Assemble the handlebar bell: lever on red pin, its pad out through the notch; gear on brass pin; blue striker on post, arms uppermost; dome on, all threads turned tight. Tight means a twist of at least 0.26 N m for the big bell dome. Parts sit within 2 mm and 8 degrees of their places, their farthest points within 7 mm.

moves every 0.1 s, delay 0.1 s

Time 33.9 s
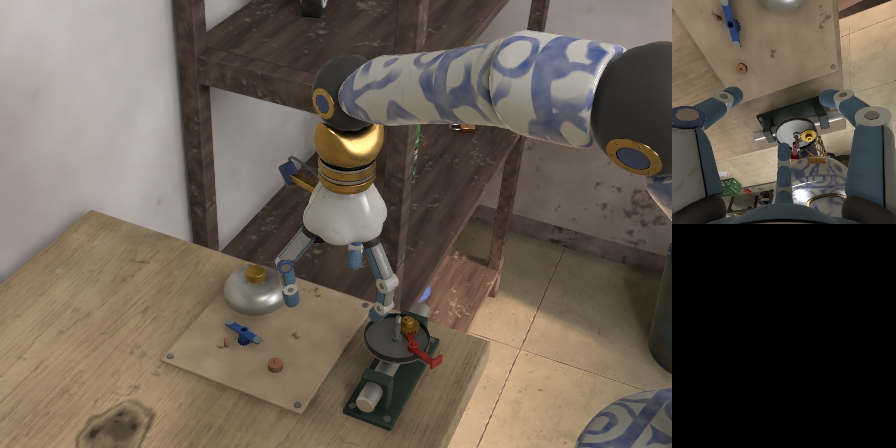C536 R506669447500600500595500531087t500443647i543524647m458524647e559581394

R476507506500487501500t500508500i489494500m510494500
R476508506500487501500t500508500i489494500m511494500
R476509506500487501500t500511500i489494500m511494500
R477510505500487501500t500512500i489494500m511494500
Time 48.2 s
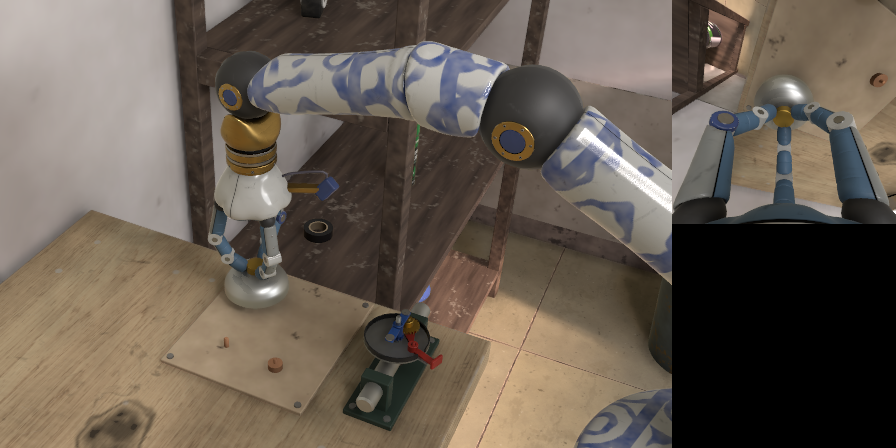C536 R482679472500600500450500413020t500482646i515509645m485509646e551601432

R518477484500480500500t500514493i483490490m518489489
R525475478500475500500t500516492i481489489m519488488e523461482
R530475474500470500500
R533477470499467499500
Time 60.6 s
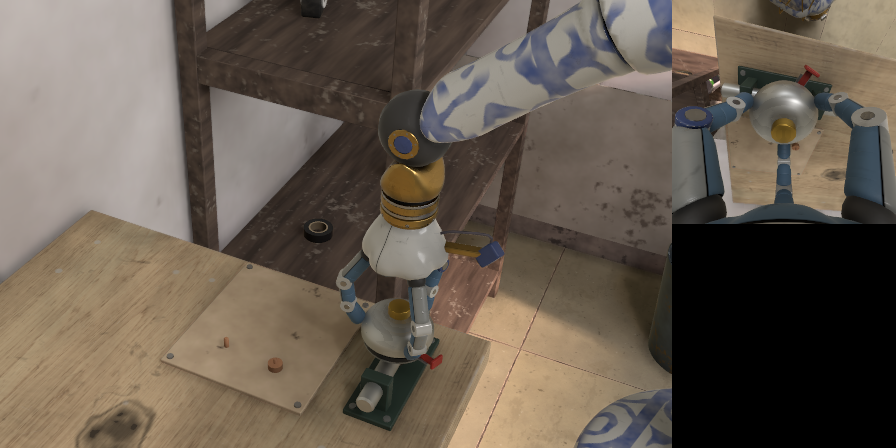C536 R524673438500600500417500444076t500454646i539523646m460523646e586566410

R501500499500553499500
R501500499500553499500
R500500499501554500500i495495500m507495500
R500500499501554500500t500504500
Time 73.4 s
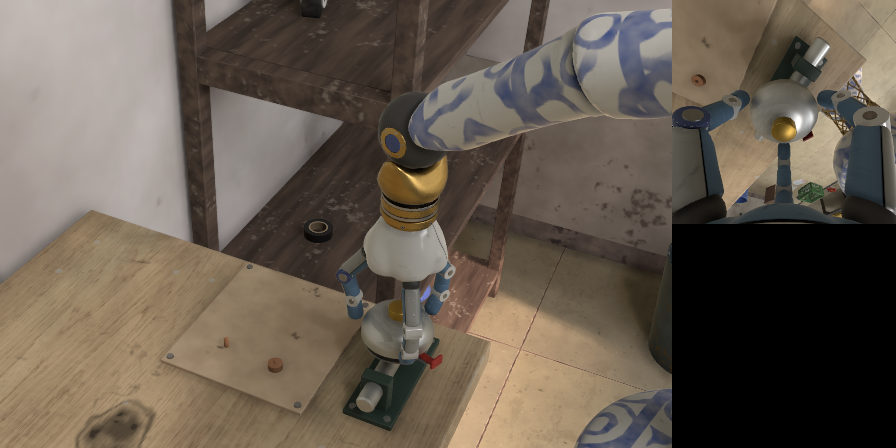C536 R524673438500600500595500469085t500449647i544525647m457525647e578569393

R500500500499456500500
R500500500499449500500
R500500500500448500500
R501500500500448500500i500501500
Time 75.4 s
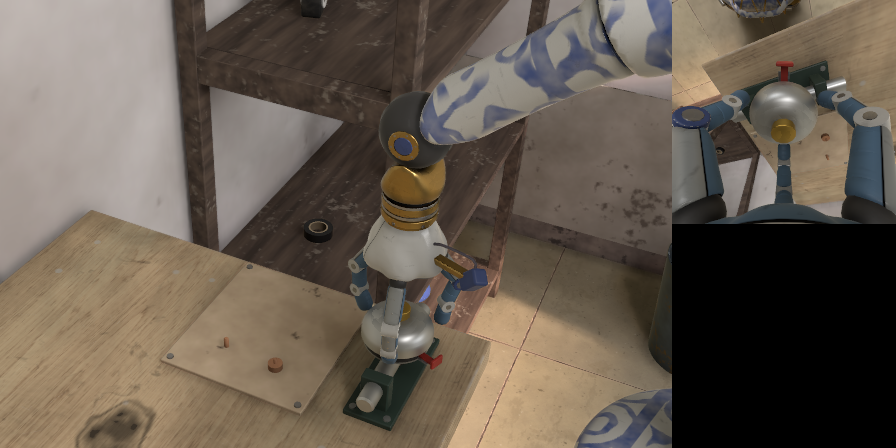C536 R524673438500600500411500454085t500449647i544526647m456525647e586566409

R500500500500448500500
R500500500500447500500
R500500500499447500500
R500500500499448500500
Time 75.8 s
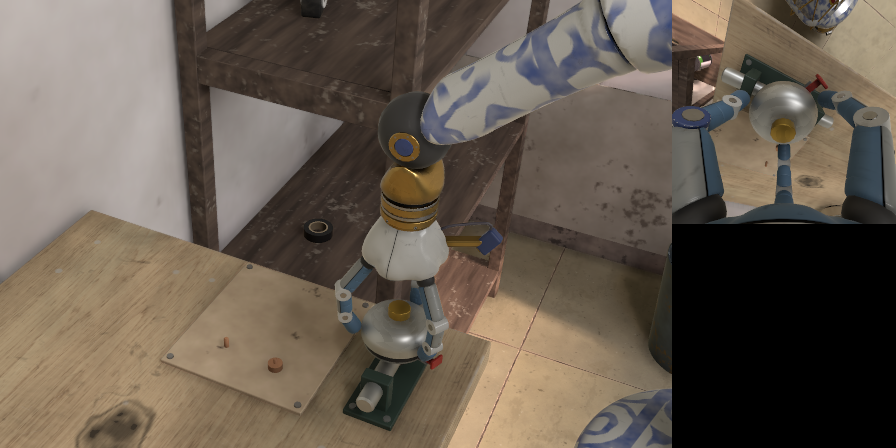C536 R524673438500600500471500404085t500449647i544526647m456525647e587566412

R500499500500448500500
R500499500500448500500
R500500500500448500500
R500500500500452500500e501500501
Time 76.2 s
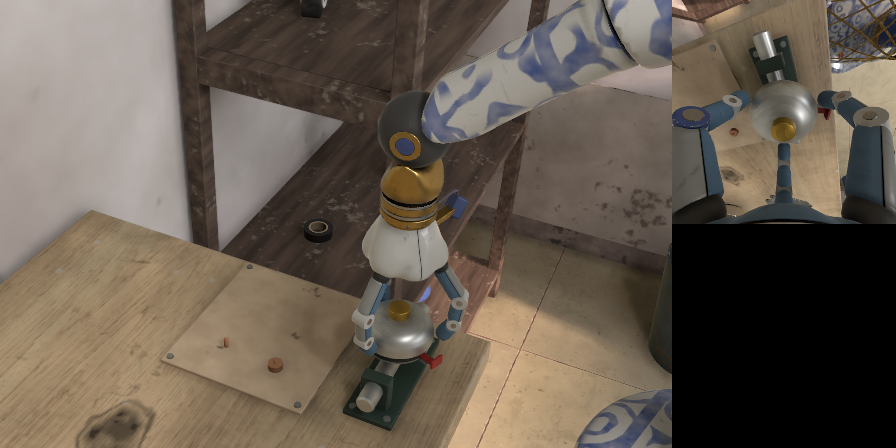C536 R524673438500600500548500412085t500449647i544526647m456525647e588566414

R501500500500461500500
R500500500500474500500
R500500500500489500500
hold
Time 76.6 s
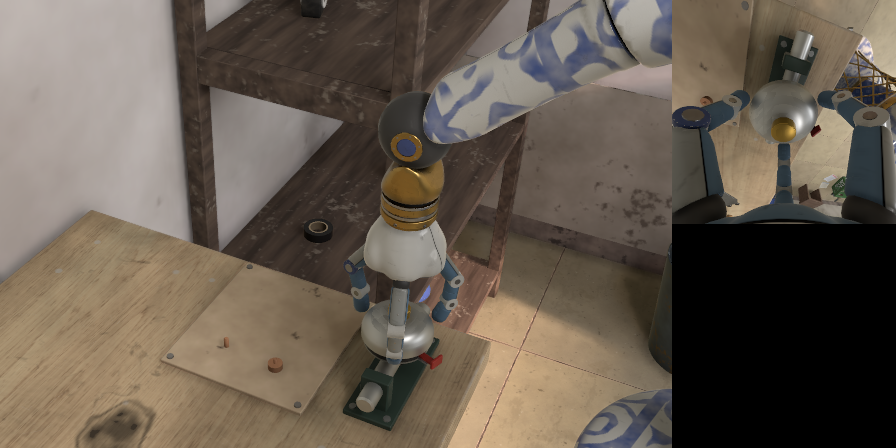C536 R524673438500600500579500439085t500449647i544526647m456525647e588566415

R500499500500500500500
hold
R500500500
Rt500505500i496497500m504497500
hold
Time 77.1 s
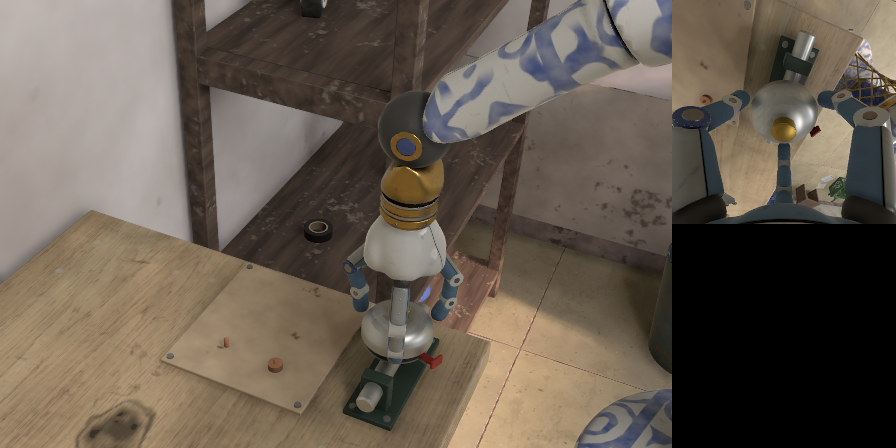C536 R524673438500600500579500439085t500449647i544526647m456525647e588566415

Rt500505500m504498500
Rt500500499i496497500m504498500
Ri500500499m504498500
Rt500504499i496498499
Rt500507500i492496499m507496499
Rt500507500m507496499
R500500500500507500500i492495499m508496499
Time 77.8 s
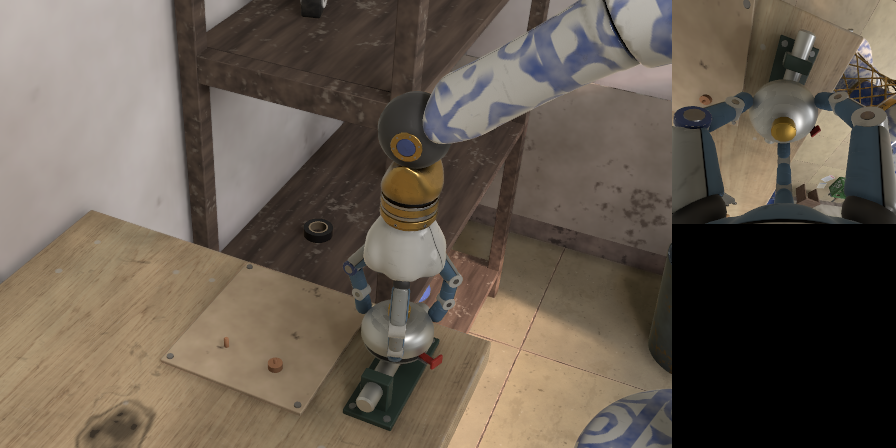C536 R524673438500600500579500439075t500454646i539523646m461522647e588566415

R500500500500520500500
R501500500500533500500i493496499
R501500500500544500500
R500500500500550500500
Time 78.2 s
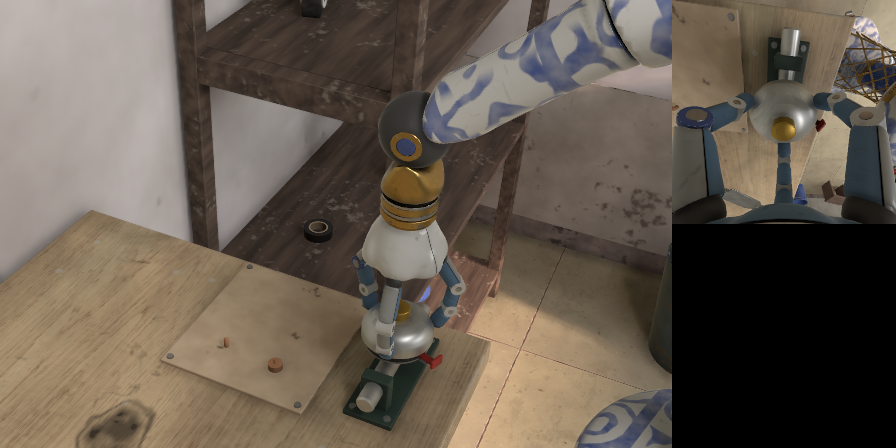C536 R524673438500600500552500414074t500454646i539522647m461522647e588566413

R500500500500552500500
R501500500500552500500
R501500500500552500500
R501500500500552500500
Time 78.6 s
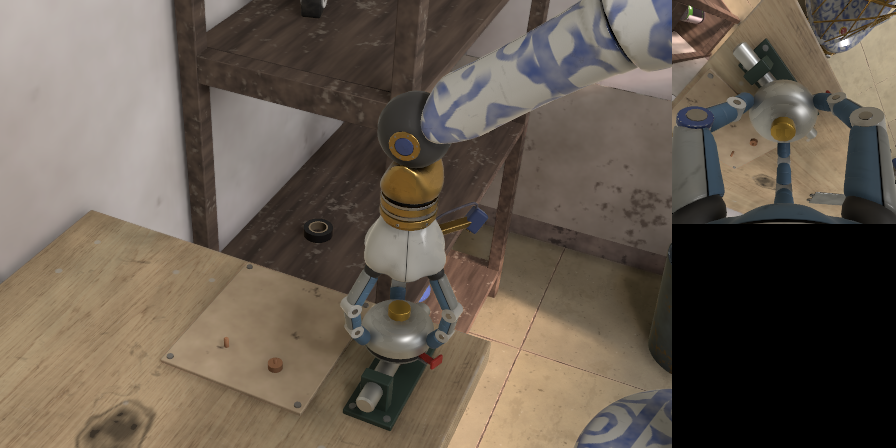C536 R524673438500600500476500403074t500454646i538522647m461522647e587566411

R501500500500552500500
R501500500500553500500
R501500500500552500500
R501500500500552500500
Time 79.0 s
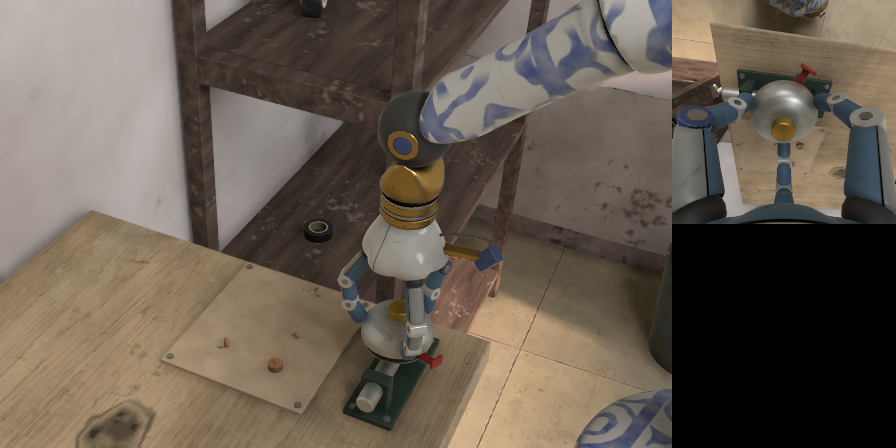C536 R524673438500600500413500450074t500455646i538523646m461522647e586566410

R501500499500552500500
R501500499500552500500e495500492
R501500499500552500500
R501500499500552500500
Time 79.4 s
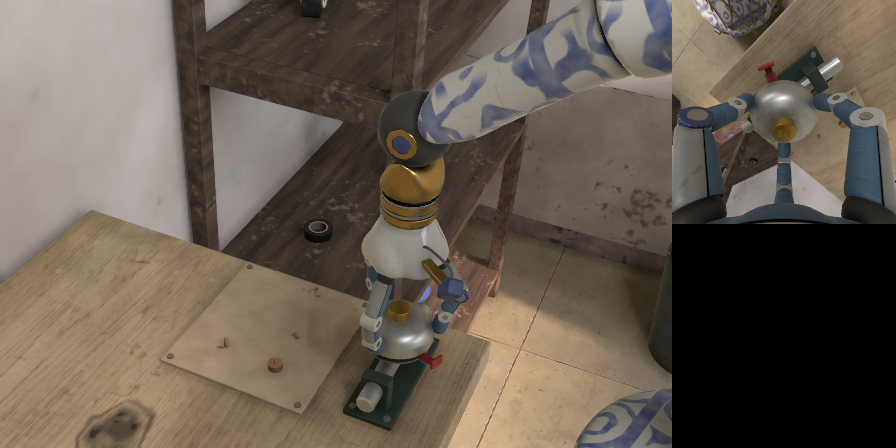C536 R524673438500600500404500527074t500455646i538523647m461523647e584566407

R501500499500552500500m508494498
R500500499500552500500
R500500499500552500500
R500500499500552500500
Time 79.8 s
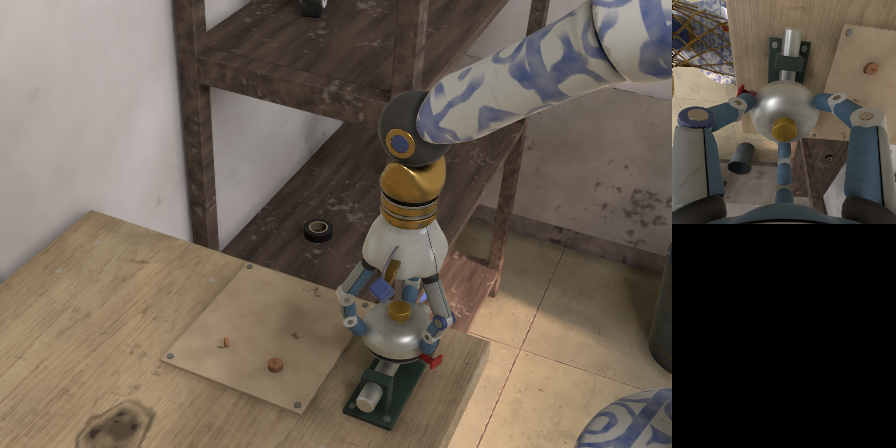C536 R524673438500600500452500588074t500455646i539523647m461523647e583566404

R500500499501552500500i493496499m508495499
R500500499501552500500
R500500499500552500500
R500500499500553500500
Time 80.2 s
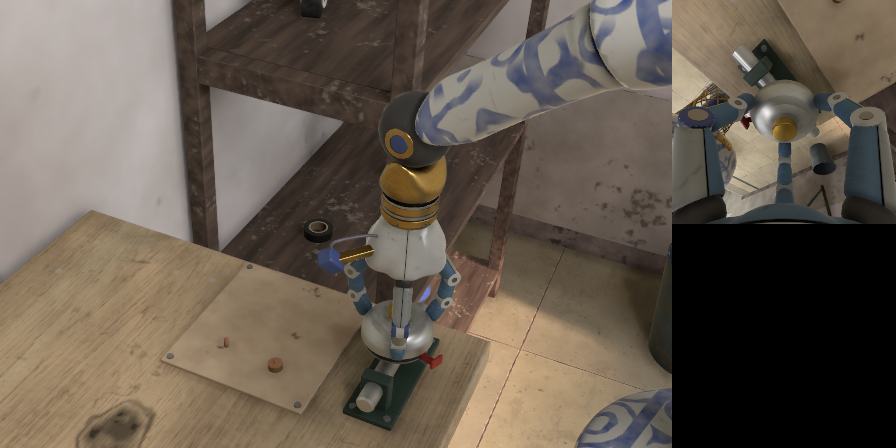C536 R524673438500600500528500596074t500455646i540522647m463524647e582566402

R500500500500553500500i491499499m506492499e494503489
R500500500500553500500i489504499m503488498
R500501499500553499500t500505499i487507499m501483498
R500501499501549499500t500507499i489504499m501482498
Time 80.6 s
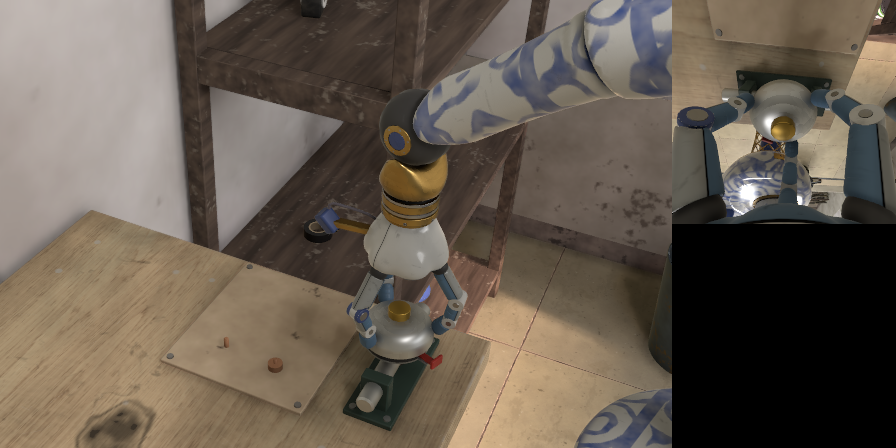C536 R524673438500600499588501548072t500455646i540519646m467527646e580567397

R500502500501541500500t500508499i486505499m503483499
R499501499500529500500t500510499i487503499m502481499
R499502500500514500500t500512498i487501498m501480498
R500502500500505500500i483502497m504481497
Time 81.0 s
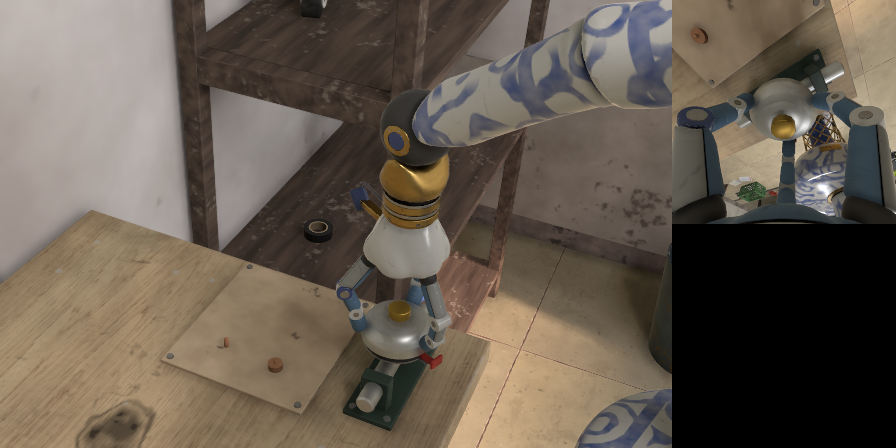C536 R524673438500600500600500500071t500456646i540520646m468526646e579568395

Rt500512498i480502497m505480497
Ri479502497m505479497
R500500501t500506499i491499499m504491499
R500497501t500499500i501500500m501500500
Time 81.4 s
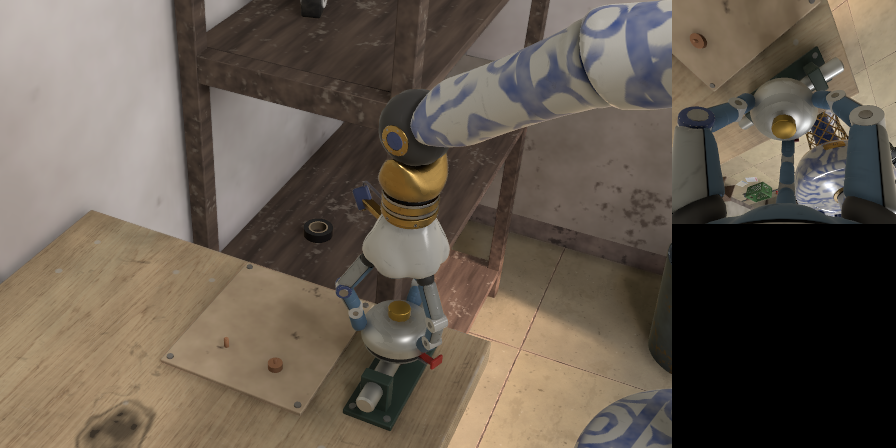C536 R524673438500600500600500500071t500456646i540519646m468526646e579568395

R500493501m499500500
R500490501t500498500i501502500m498500500
R500486501t500497500i502502500m498501500
R500481501t500493500i505505500m491503500
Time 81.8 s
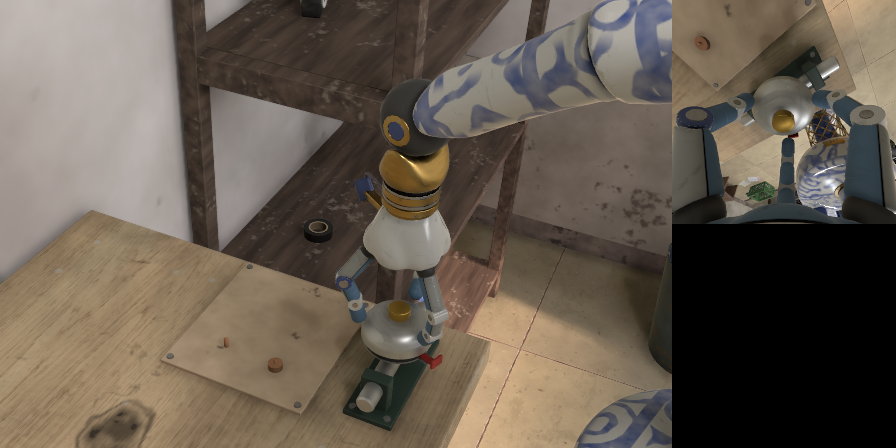C536 R524669439500600500600500498074t500453646i541520646m466526646e581567395

R500473503t500489500i509508500m485504500
R500465507m486503500
R499463510i505505500
R499465511m495500500
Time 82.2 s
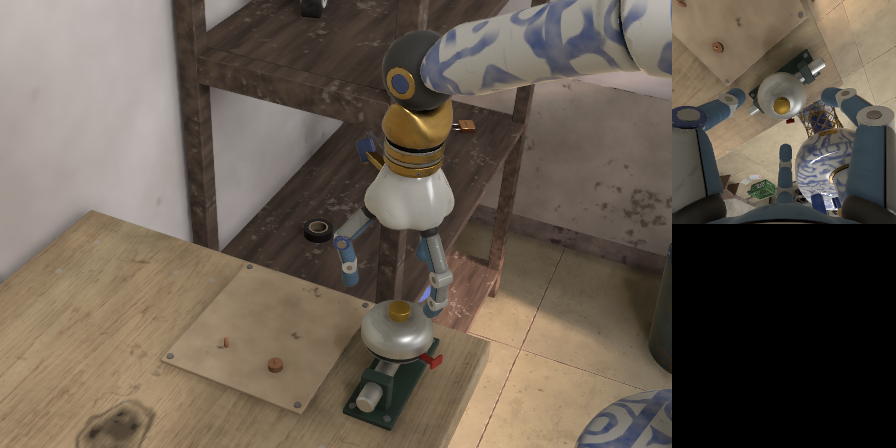C536 R524654441500600500600500497097t500443646i550528647m452530646e587564397

R499471510
R499480507
R500488504
R500495502
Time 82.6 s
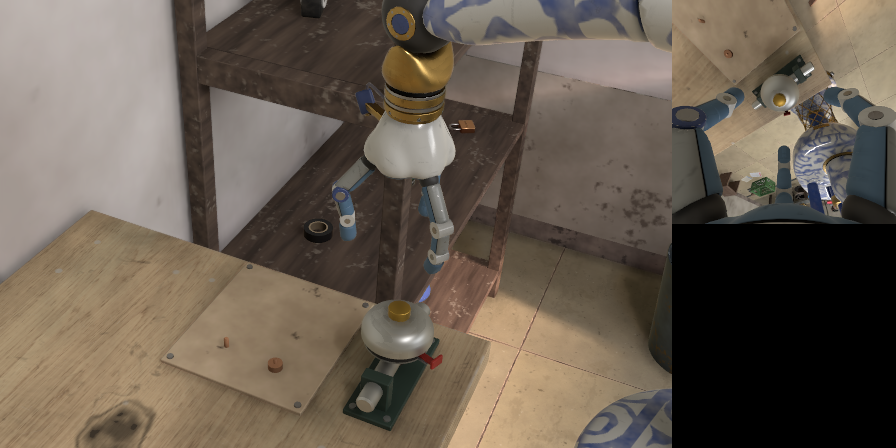C536 R524645444500600500600500497099t500443646i550529647m450529646e588564398

hold
hold
hold
hold
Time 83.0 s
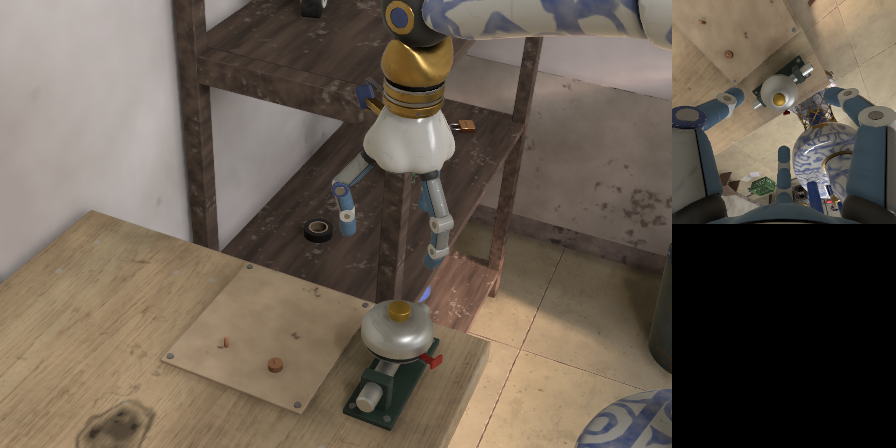C536 R524644444500600500600500497099t500443646i550529647m450529646e588564398

hold
hold
hold
hold
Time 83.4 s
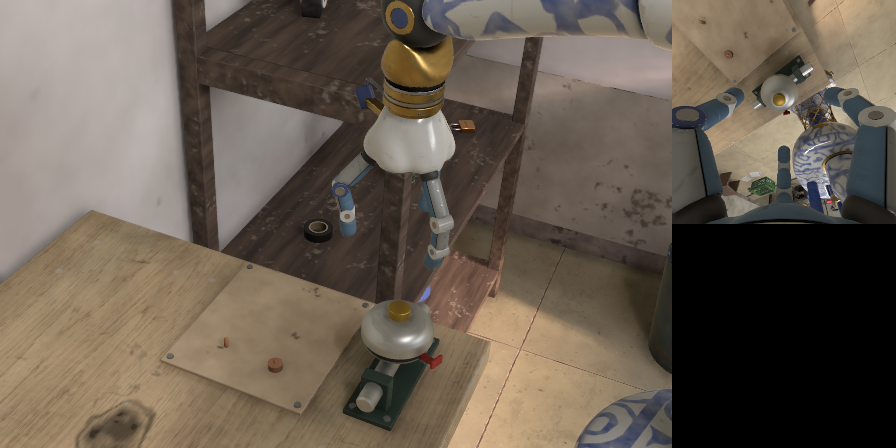C536 R524645444500600500600500497099t500443646i550529647m450529646e588564398

hold
hold
hold
hold
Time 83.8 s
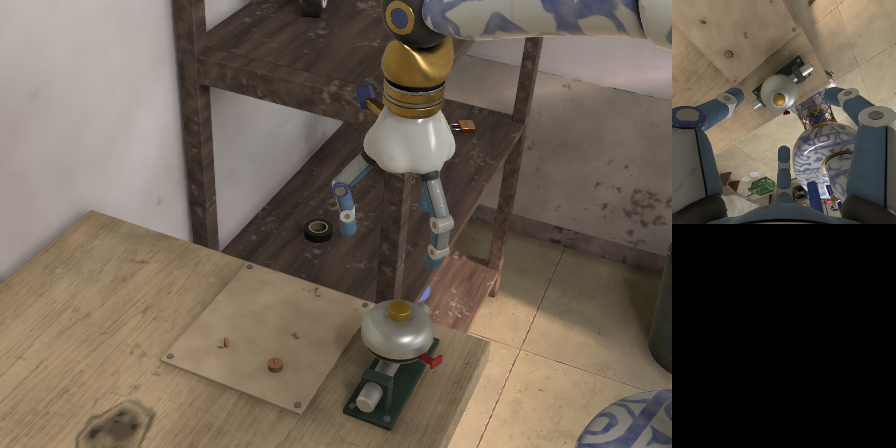C536 R524645444500600500600500497099t500443646i550529647m450529646e588564398

done
